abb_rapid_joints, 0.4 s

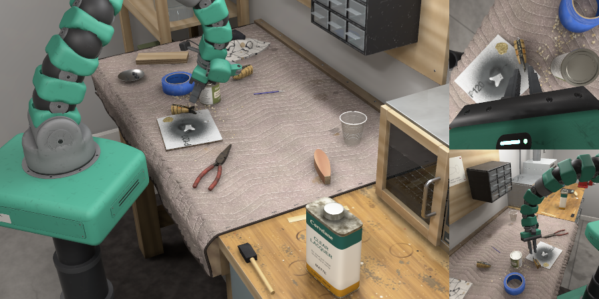R joints 46 14 -22 23 62 22 29, 521 -122 66, 1 41 -91, 100 6 4, 16. Torso joints 421. Camera -1072 -898 980, 78 34 -53, 36 -93 -7
MoveAbsJ [46.3,13.8,-21.8,22.5,62.5,22.5,29.2], vmax, fine, tool0;
g_MoveTo 16.3;
Set_torso [421.2];

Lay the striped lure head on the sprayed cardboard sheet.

MoveAbsJ [47.9,13.0,-24.8,19.1,60.6,21.2,19.6], vmax, fine, tool0;
g_MoveTo 28.9;
